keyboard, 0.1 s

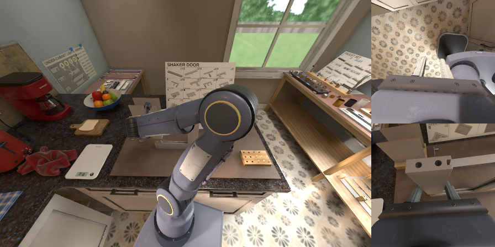R -161 465 448, 2 71 71, 100 2 -5, 57. L -314 468 -332, 0 100 0, 28 0 96, 36. Base. Head -73 45. Camera 1594, 0 70 71, 100 0 0

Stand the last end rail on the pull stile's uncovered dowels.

R> d1 f7 x10
